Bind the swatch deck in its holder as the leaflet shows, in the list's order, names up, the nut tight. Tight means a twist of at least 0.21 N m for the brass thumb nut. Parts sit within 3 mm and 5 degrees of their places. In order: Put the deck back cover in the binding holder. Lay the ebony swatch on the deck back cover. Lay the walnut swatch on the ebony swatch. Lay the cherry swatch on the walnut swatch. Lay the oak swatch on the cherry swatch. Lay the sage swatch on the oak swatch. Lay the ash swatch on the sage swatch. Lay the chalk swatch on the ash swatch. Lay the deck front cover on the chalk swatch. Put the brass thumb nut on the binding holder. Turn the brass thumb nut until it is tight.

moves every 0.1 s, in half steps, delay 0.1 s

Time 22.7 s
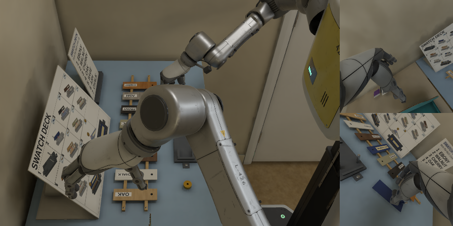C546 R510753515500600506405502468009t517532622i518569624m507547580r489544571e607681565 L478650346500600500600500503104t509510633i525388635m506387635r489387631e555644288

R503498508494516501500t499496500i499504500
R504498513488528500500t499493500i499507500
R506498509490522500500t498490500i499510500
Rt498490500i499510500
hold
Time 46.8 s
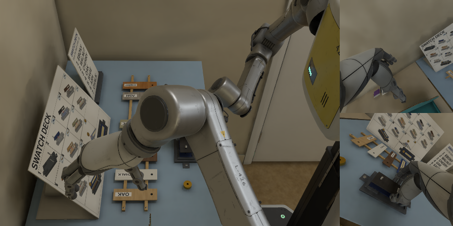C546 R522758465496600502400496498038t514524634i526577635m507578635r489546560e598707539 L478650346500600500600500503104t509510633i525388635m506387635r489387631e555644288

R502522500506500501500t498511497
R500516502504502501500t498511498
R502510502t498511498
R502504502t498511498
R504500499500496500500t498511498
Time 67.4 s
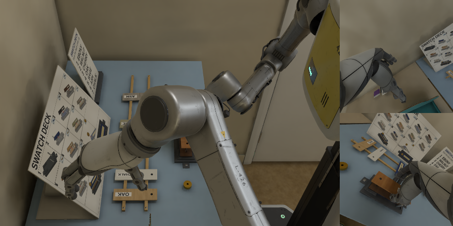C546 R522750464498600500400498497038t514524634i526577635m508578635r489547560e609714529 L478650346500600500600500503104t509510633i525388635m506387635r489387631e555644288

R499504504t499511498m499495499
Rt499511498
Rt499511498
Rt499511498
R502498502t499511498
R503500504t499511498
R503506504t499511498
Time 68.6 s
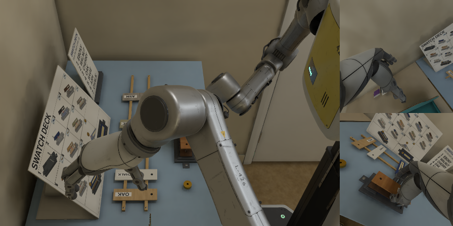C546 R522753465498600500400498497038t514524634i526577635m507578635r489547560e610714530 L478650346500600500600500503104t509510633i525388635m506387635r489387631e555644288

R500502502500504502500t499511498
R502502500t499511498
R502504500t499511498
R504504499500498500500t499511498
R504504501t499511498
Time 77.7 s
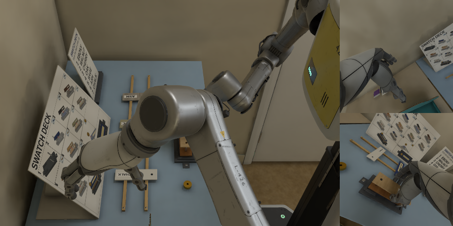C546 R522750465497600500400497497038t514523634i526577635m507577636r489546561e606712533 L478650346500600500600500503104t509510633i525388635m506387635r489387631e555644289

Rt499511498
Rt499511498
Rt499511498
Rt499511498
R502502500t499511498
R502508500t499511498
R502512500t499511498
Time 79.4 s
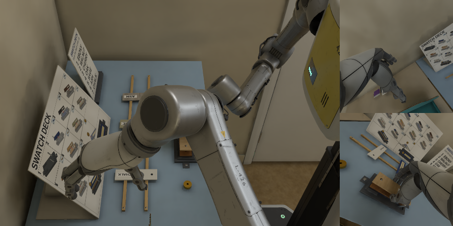C546 R522754464497600500400497497038t514523634i526577635m507577636r489546561e606712532 L478650346500600500600500503104t509510633i525388635m506387635r489387631e555644288

R500506502t498511498
R500512502t498511498
R502524502t498511498
R502526502t498511498
R502518502t498511498
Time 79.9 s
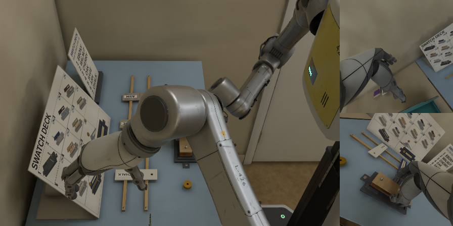C546 R522759465498600500400498497038t514523634i526577635m507577636r489546561e608713531 L478650346500600500600500503104t509510633i525388635m506387635r489387631e555644288

R502508502t498511498
R502502500t498511498
R502500500t498511498
Rt498511498
Rt498511498
Rt498511498
Rt498511498
R502500502t498511498
Rt498511498
Rt498511498
Rt498511498
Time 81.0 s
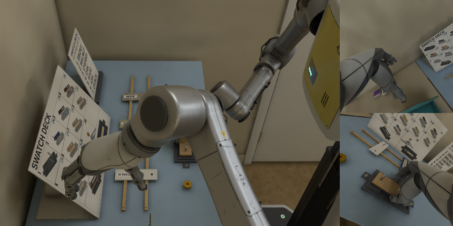C546 R522761464497600500400497497040t514522634i526578635m507578636r489546561e608713531 L478650346500600500600500503104t509510633i525388635m506387635r489387631e555644288

Rt498511498
Rt498508498i500496499m500495498
Rt499503500i500499500m500498500
Rt500499500i500501500m500501500
hold
Ri500501500m500501500
Rt500499500i500501500m500501500
Rt500497500i500503500m500503500
Rt499493500i500507500m500507500r500499503
Rt499495500r500498506
Rr500497507
R502496502r500499506
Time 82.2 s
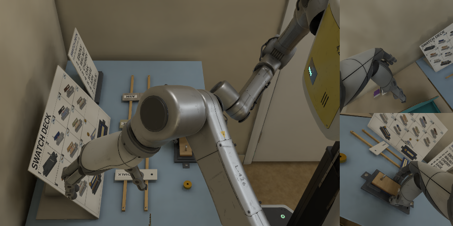C546 R522761465497600500400497497053t513516634i526585635m507585636r489544566e608713531 L478650346500600500600500503104t509510633i525388635m506387635r489387631e555644288

R500474502r500499505
R498446502500498500500r500500503e478492512
R485436509500482500500r500500502e456474538
R470444515500462500500e436450566
R455462522500448500500
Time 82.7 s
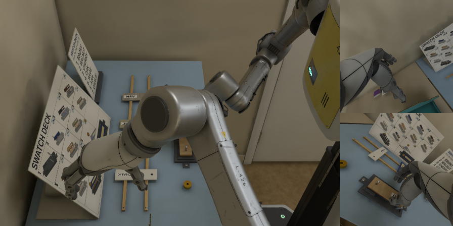C546 R519749466497600500401497484054t513516634i526586635m507586636r489544571e601708539 L478650346500600500600500503104t509510633i525388635m506387635r489387631e555644289

R446482528500442500500
R442496528498442498500
R442502528498442498500
R442504528498442500500
R442506528498444500500
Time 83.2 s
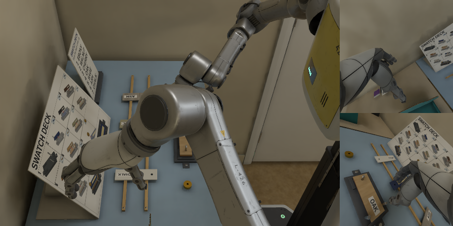C546 R504748473498600500423498436054t513516634i526586635m507586636r489544571e580685556 L478650346500600500600500503104t509510633i525388635m506387635r489387631e555644288

R442506528498444498500
R442506530498442498500
R442504530498444500500
R442504530498450500500
R442506530500450500500
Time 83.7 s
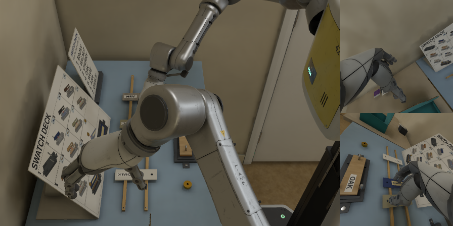C546 R489751481499600498464498407054t513516634i526586635m507586636r489544571e554658557 L478650346500600500600500503104t509510633i525388635m506387635r489387631e555644288

R444510526500446500500
R456520518500448498500
R471532509500460498500
R487528504500476498500
R496512503500490500500
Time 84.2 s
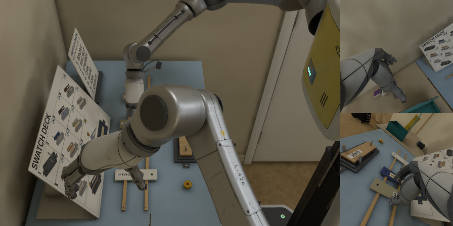C546 R479757485500600497502497400054t513516634i526586635m507586636r489544571e543663545 L478650346500600500600500503104t509510633i525388635m506387635r489387631e555644288

hold
R502498500
hold
hold
hold
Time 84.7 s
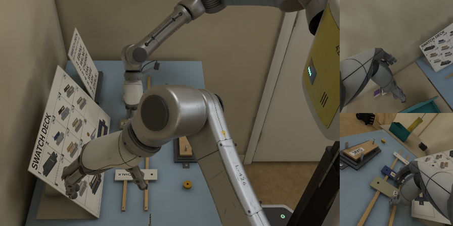C546 R479758485500600497503497400054t513516634i526586635m507586636r489544571e543664545 L478650346500600500600500503104t509510633i525388635m506387635r489387631e555644288

hold
hold
R504500499
R502512500
R502528500t500502500i500498500m500498500
R502532500t501505500i500495500m500494500
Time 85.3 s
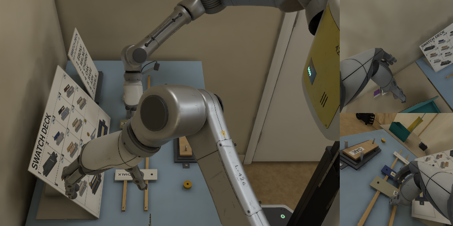C546 R479760485500600497503497400054t513516634i526586635m507586636r489544571e543666543 L478650346500600500600500503104t509510633i525388635m506387635r489387631e555644288

R502526500t501509500i500491500
R504514499t501505500i500495500m500494500
Rt501504500i500495500m500494500
Rt500500499i500499500m500499500
Rt500505499i499497500m500498499r500500499
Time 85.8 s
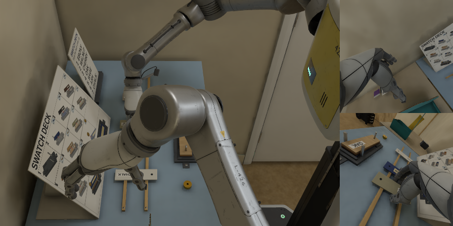C546 R479765485500600497503497400040t514522634i526578636m507578636r489544571e543668542 L478650346500600500600500503104t509510633i525388635m506387635r489387631e555644288

R502494502t501510498i499496499m499497498r500500497
R502476500t501512498i499495499m499496498
R504456499500504500500t501511498r500500497
R513444496500522500500t500511498i500494499m500495499r500500497
R525444492502542500500t500511498r500500497e521444553
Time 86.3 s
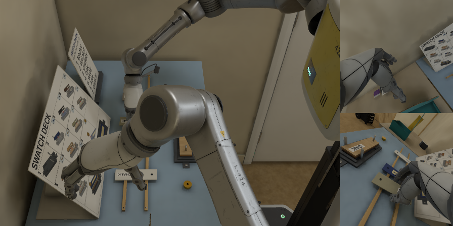C546 R479759485500600497500497400038t514524634i525578635m506578635r489544568e545663547 L478650346500600500600500503104t509510633i525388635m506387635r489387631e555644288

R538454487500552500500t500511498r500500497e523438553
R550468481498552500500t500511498r500501497e534464547
R557482476498550500500t500511498r500501497e560522540
R558490472498548500500t500511498r500501497e587578532
R558494472498550502500t500511498e603608519
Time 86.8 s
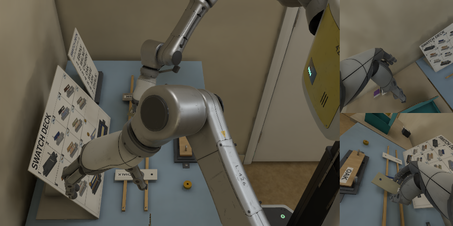C546 R490750480500600499456499410038t514523634i526577635m507578635r489545563e558661559 L478650346500600500600500503104t509510633i525388635m506387635r489387631e555644288

R560496473498554502500t500511498r500501498
R561496475498558502500t500511498
R561496475500558502500t500511498r500502499
R561498475502558502500t500511498
R561498475502558502500t500511498i499494499
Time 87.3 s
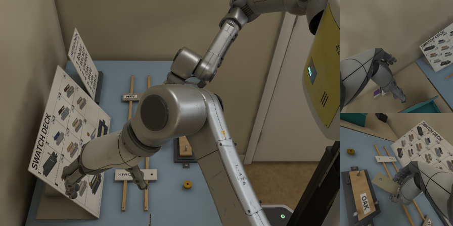C546 R505748473498600498418497442038t514523634i526577635m507578635r489546560e584689555 L478650346500600500600500503104t509510633i525388635m506387635r489387631e555644288

R561500475502558502500t500511498
R561500475502558502500t500511498
R555506478502552500500t500511498
R544518484502542500500t500511498
R529522491504530499500t499511498
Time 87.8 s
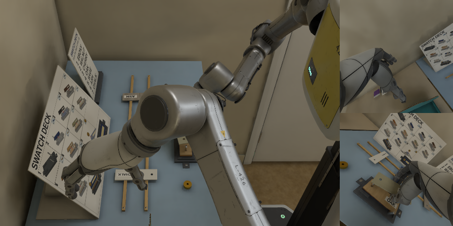C546 R519748466497600498401497488038t514523634i526577635m507578635r489547560e602709537 L478650346500600500600500503104t509510633i525388635m506387635r489387631e555644288

Rt499511498e510516476
R504504499t499511498
Rt499511498
Rt499511498
Rt499511498
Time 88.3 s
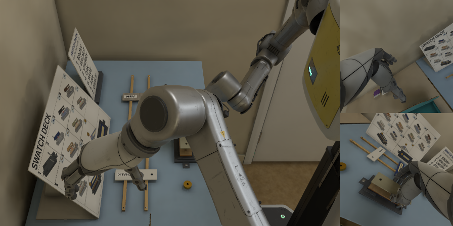C546 R522751465497600500400497498038t514523634i526577635m507578635r489547560e604711534 L478650346500600500600500503104t509510633i525388635m506387635r489387631e555644289

R504498501t499511498
Rt499511498
Rt499511498
Rt499511498
Rt499511498
R500500502t499511498
Rt499511498
R502500502t499511498
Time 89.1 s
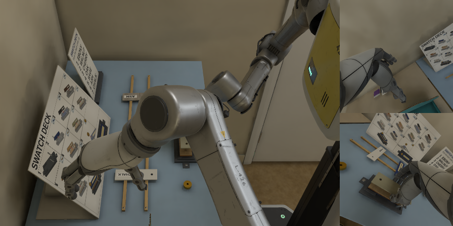C546 R522751465497600500400497497038t514523634i526577635m507577635r489547560e604711534 L478650346500600500600500503104t509510633i525388635m506387635r489387631e555644288

Rt499511498
Rt499511498
R502500502t498511498
R503504504498500500500t498511498
R503510504496502501500t498511498
R503510504496500501500t498511498
R502506502t498511498
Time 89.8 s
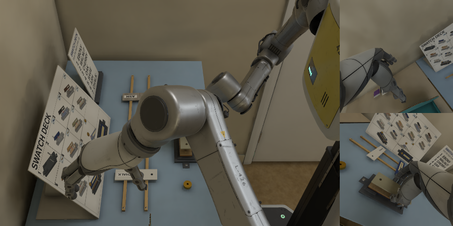C546 R522753465497600498400497498038t514523634i526577635m507577635r489547560e606711534 L478650346500600500600500503104t509510633i525388635m506387635r489387631e555644288

R502504502500500500500t498511498
R500504502500502500500t498511498
R500502502500504500500t498511498
R500502500t498511498m500496499
R502502498t498511498
